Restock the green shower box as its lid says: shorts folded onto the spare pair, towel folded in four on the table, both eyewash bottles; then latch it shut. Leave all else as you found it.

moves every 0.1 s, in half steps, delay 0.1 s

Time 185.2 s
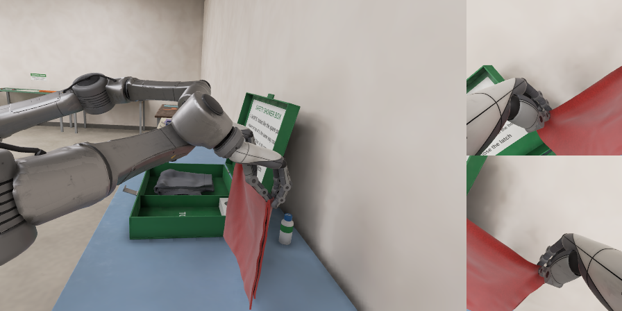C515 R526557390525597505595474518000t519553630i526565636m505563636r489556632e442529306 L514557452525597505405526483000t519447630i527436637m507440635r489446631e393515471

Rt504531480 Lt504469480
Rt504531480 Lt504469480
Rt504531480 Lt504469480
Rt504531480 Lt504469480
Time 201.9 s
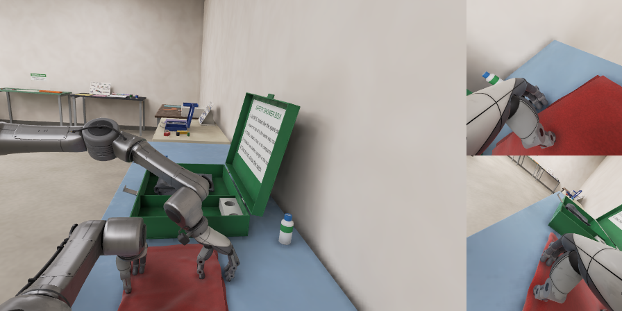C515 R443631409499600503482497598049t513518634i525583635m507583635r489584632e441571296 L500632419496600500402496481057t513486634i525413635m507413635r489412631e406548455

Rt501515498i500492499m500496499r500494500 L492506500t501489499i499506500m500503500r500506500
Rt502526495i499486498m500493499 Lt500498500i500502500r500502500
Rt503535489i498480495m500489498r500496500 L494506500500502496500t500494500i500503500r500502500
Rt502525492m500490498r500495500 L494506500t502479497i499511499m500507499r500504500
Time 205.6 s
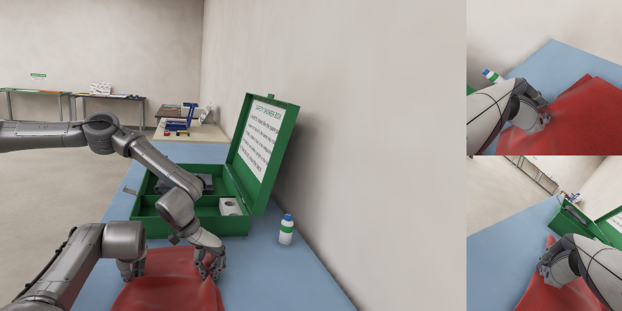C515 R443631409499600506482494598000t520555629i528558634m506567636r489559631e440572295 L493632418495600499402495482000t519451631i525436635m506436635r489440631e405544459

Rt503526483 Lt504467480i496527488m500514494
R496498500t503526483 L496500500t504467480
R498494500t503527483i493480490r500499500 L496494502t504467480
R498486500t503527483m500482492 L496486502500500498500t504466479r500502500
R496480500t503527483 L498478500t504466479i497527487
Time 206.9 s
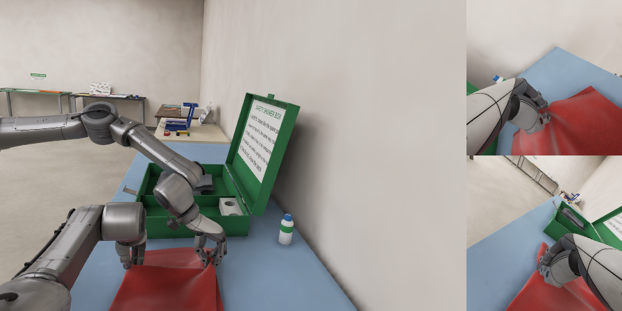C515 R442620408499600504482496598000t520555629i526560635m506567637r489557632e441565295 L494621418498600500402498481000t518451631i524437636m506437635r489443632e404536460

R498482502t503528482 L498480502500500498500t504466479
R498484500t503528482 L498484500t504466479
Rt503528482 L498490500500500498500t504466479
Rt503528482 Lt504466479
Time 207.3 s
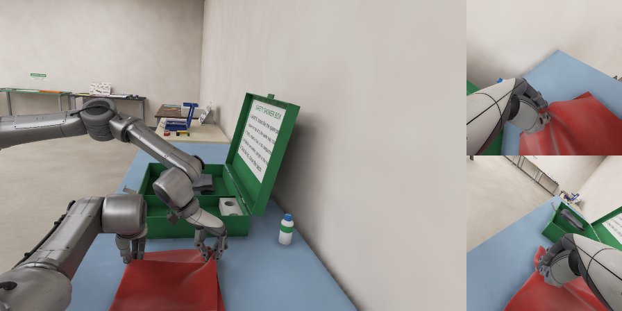C515 R443616408499600504482496598000t520556629i526560635m506567637r489557632e442562295 L494617418499600500402499482000t518451631i524437636m506437635r489443632e403533461

Rt503528482 Lt504466479
Rt503528482 Lt504466479
Rt503528482 Lt504466479
Rt503528482 Lt504466479
Rt503528482 Lt504466479
Rt503528482 L496496500t504466479
Rt503528482 Lt504466479
Rt503528482 Lt504466479
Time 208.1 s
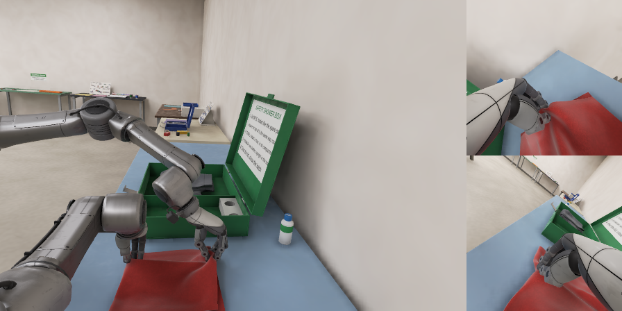C515 R443616408499600504482496598000t520556629i526560635m506567637r489557632e442562295 L494617418500600500402500482000t518451631i524437636m506437635r489443632e403533461

Rt503528482 Lt504466479
Rt503528482 Lt504466479
Rt503528482 Lt504466479
R496494502t503528482 L496494500t504466479
R496486502498500500500t503528482 L496486500t504466479
R496476500t503528482 L498476500t504466479
R498472500t503528482 L498472500t504466479
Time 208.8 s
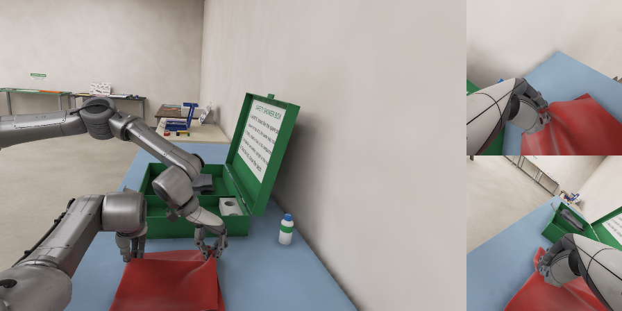C515 R443616408499600504482496598000t520556629i526560635m506567637r489557632e442561295 L494616418500600500402500482000t518451631i524437636m506437635r489443632e403532461

R498468500t503528482 L496468500t504466479e500488496
R498466500498500500500t503528482 L496466500t504466479
R498462498496500500500t503528482 L498462498t504466479
R498460498t503528482 L498460498t504466479
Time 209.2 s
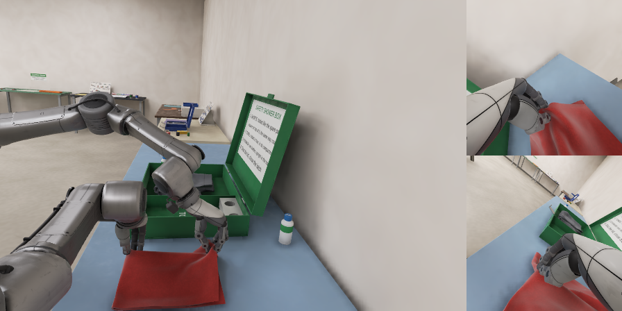C515 R443609408499600503482497598000t520556629i526560635m506567637r489557632e442557295 L494609418500600500402500482000t518451631i524437636m506437635r489443632e402528461

R498460498498500498500t503528482r500499500 L498458498t504466479
R498458498498500498500t503528482 L498458498t504466479
R498456494496500500500t503528482 L498456494t504466479
R497456490t503528482 L497456490t504466479
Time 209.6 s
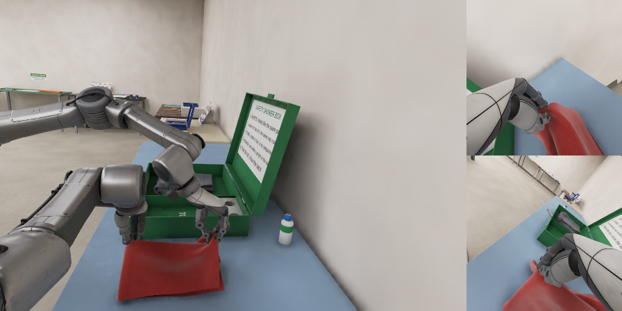C515 R443601408500600501482499598000t520556629i526560635m506567637r489556632e442552295 L494601417500600500402500482000t518451631i524437636m506437635r489443632e401524461

R497456484t503528482 L495454482t504466479
R495456474t503528482 L495452474t504466479
R494458464t503528482 L494458466t504466479
R496466460t503528482 L496466460t504466479
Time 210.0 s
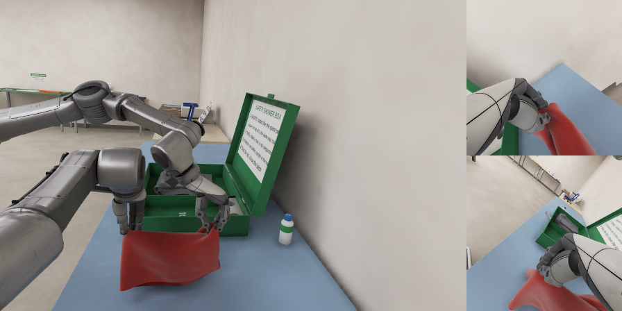C515 R443592404499600500482500598000t520556629i526560635m506567637r489556632e441546292 L494592414500600500402500482000t518451631i524437636m506437635r489443632e400520459

R496478460t503528482 L496476458t504466479
R496490462t503528482e486488467 L496488460t504466479
R498496462t503528482 L496496462t504466479
R498498462t503528482 L496498462t504466479
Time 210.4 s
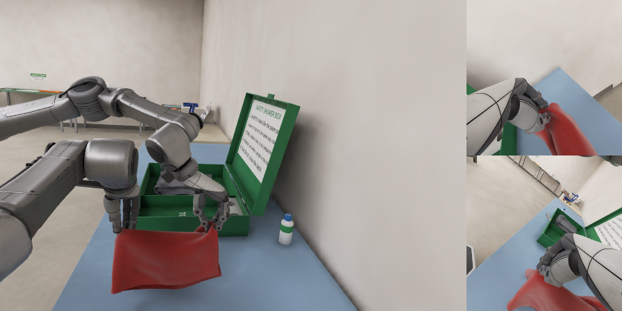C515 R442587395499600500482500598000t520556629i526560635m506567637r489556632e438543284 L494587405500600500402500482000t518451631i524437636m506437635r489443632e401518453

R496500462t503528482 L496500462t504466479
R496500462t503528482 L498500462t504466479
R498500462t503528482 L498500462t504466479
R498500464t503528482 L498500464t504466479
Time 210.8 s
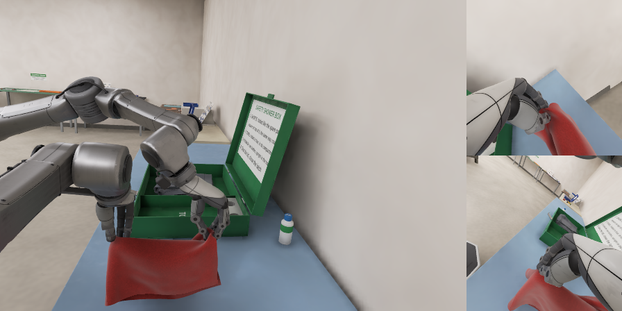C515 R442587387499600500482500598000t520556629i526560635m506567637r489556632e434542276 L494587396500600500402500482000t518451631i524437636m506437635r489443632e402518447

R498502468t503528482m499481491 L496500466t504466479
R498502470t503528482 L496500468t504466479
R499500474t503528482 L496500472t504466479
R499500478t503528482 L499500478t504466479
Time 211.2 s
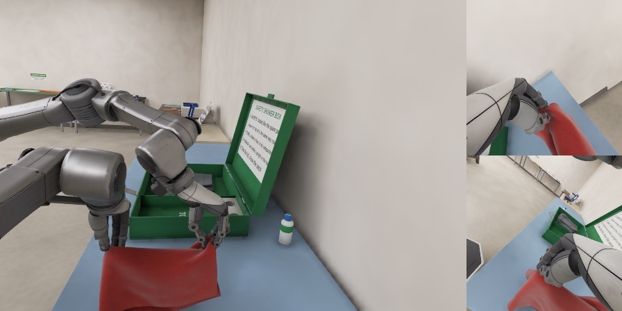C515 R442588379499600500482500598000t520556629i526560635m505567637r489556632e430542270 L494587389500600500402500482000t518451631i524437636m506437635r489443632e403519441

R497500484t503528482 L497500486t504466479
Rt503528482 L498498494t504466479
Rt503528482 Lt504466479
Rt503528482 Lt504466479
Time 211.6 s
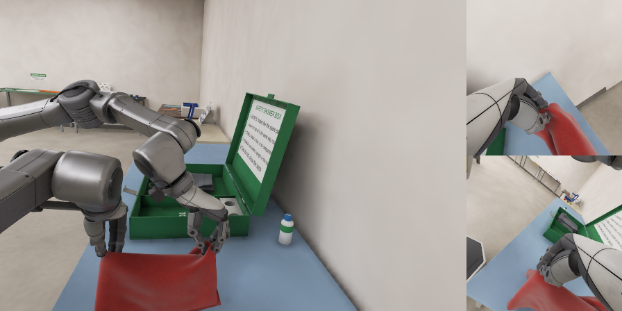C515 R442588375499600500482500598000t520556629i526560635m505566637r489556632e428541267 L494588385500600500402500482000t518451631i524437636m506437635r489443632e404520438

Rt503528482 Lt504466479
Rt503528482 L496498500t504466479
Rt503528482 Lt504466479
Rt503528482 Lt504466479
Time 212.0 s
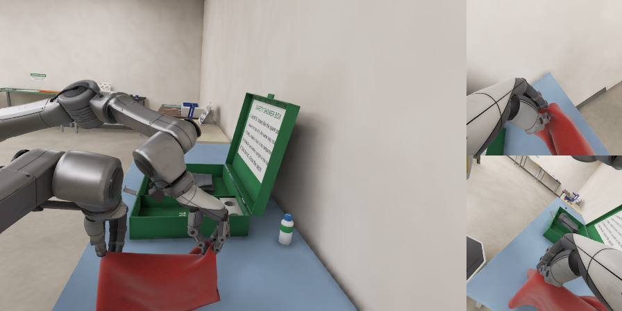C515 R442588375499600500482500598000t520556629i526560635m505566637r489556632e428541267 L494588385500600500402500482000t518451631i524437636m506437635r489443632e404520438

Rt503528482 Lt504466479
Rt503528482 Lt504466479
Rt503528482 Lt504466479
Rt503528482 Lt504466479
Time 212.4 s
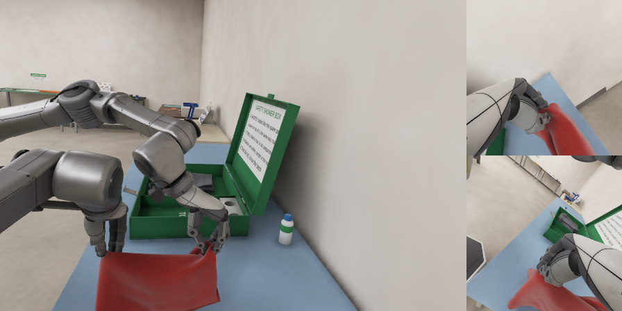C515 R442588375499600500482500598000t520556629i526560635m505566637r489556632e428541267 L494588385500600500402500482000t518451631i524437636m506437635r489443632e404520437

Rt503528482 Lt504466479
Rt503528482 Lt504466479
Rt503528482 Lt504466479
Rt503528482 Lt504466479
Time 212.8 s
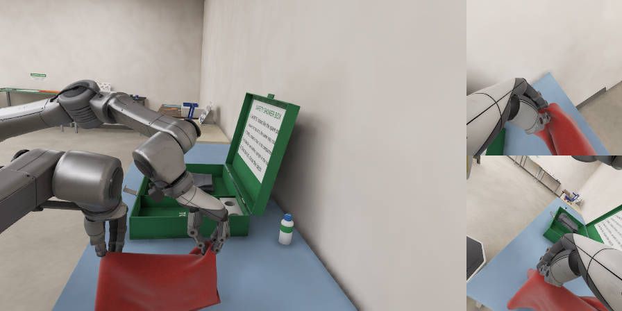C515 R442588375499600500482500598000t520556629i526560635m505566637r489556632e428541267 L494588385500600500402500482000t518451631i524437636m506437635r489443632e404520437

Rt503528482 Lt504466479
Rt503528482 Lt504466479
Rt503528482 Lt504466479
Rt503528482 Lt504466479
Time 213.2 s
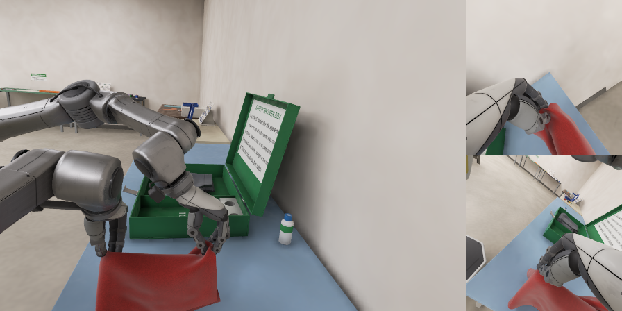C515 R442588375499600500482500598000t520556629i526560635m505566637r489556632e428541267 L494588385500600500402500482000t518451631i524437636m506437635r489443632e404520437

Rt503528482 Lt504466479
Rt503528482 Lt504466479
Rt503528482 Lt504466479
Rt503528482 Lt504466479
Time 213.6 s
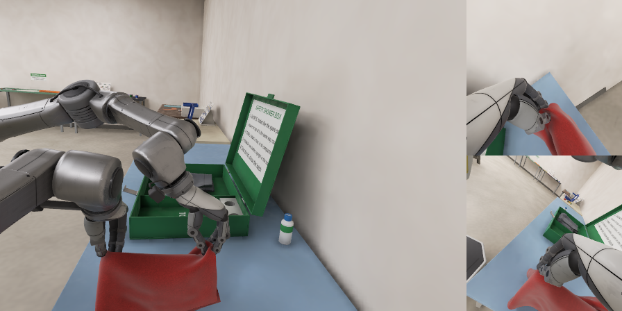C515 R442588375499600500482500598000t520556629i526560635m505566637r489556632e428541267 L494588385500600500402500482000t518451631i524437636m506437635r489443632e404520437

Rt503528482 Lt504466479
Rt503528482 Lt504466479
Rt503528482 Lt504466479
Rt503528482 Lt504466479
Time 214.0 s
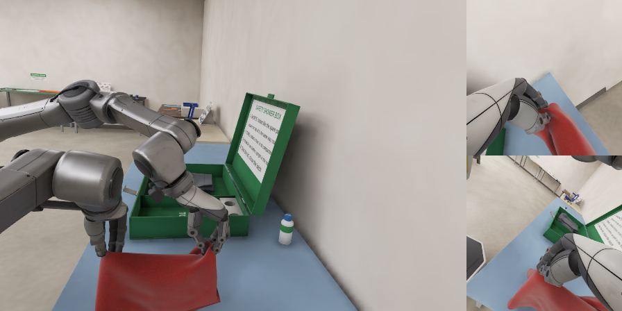C515 R442588375499600500482500598000t520556629i526560635m505566637r489556632e428541267 L494588385500600500402500482000t518451631i524437636m506437635r489443632e404520437

Rt503528482 Lt504466479
Rt503528482 Lt504466479
Rt503528482 Lt504466479
Rt503528482 Lt504466479
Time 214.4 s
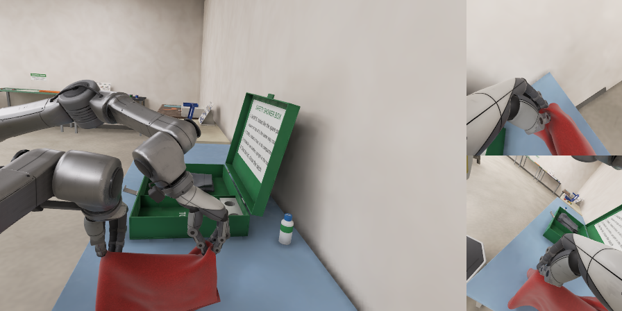C515 R442588375499600500482500598000t520556629i526560635m505566637r489556632e428541267 L494588385500600500402500482000t518451631i524437636m506437635r489443632e404520437

Rt503528482 Lt504466479
Rt503528482 Lt504466479
Rt503528482 Lt504466479
Rt503528482 Lt504466479
R496502502t503528482 L496500502t504466479
R496506502t503528482 L496506504498500500500t504466479
R496512504498500498500t503528482 L498512506496500498500t504466479
R496516506496500498500t503528482 L498514506496500498500t504466479
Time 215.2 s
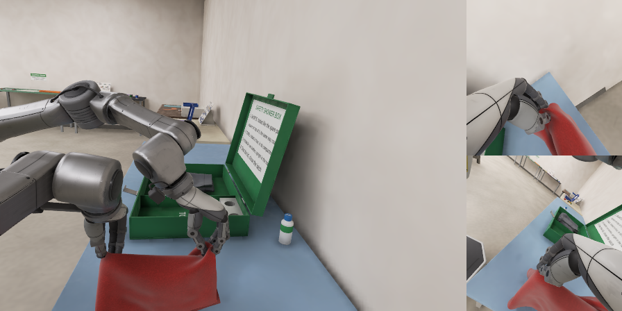C515 R442589375499600500482500598000t520556629i526560635m505566637r489556632e428542267 L494589385500600500402500482000t518451631i524437636m506437635r489443632e404520438

R496516508494500498500t503528482 L496516508496500498500t504466479
R496518508494502498500t503528482 L497518510494500498500t504466479
R495520510496502498500t503528482 L497520512t504466479
R495520512496500498500t503528482 L497520512496500500500t504466479
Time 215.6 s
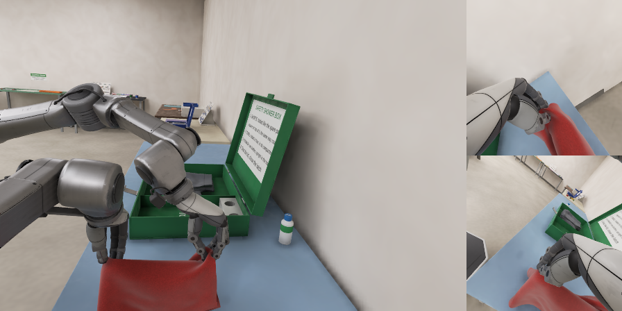C515 R442593377500600496482504598000t520556629i526560635m505566637r489556632e430543269 L494593387501600496402500482000t518451631i524437636m506437635r489443632e404522441

R495520512496500498500t503528482 L495520512496500500500t504466479
R493522516496500498500t503528482e513510521 L493522516496500498500t504466479
R493524520496500498500t503528482e513506521 L493522520496500498500t504466479
R493522522496500498500t503528482e515512525 L493522524496500498500t504466479e501512518
